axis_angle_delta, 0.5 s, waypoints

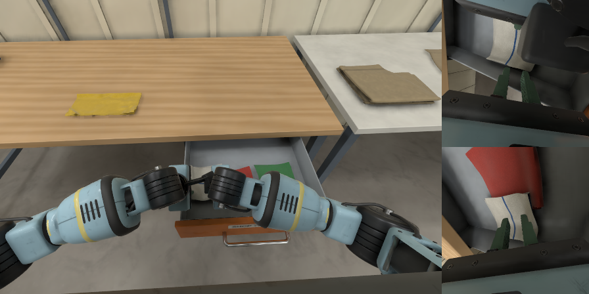R 489 -9 758, 48 9 -87, -88 -2 -48, 22. L 482 76 776, 48 -12 -87, -88 -1 -48, 22. Base. Head -3 50. Camera 183 -4 1323, 64 -3 -77, -5 -100 0

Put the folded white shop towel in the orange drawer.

right position: -0.5 -0.2 6.7; rotation: 0.06 1.00 0.00 5.2
left position: -0.4 0.0 6.3; rotation: -0.14 0.99 0.01 5.2
base: 0.0 0.0 0.0
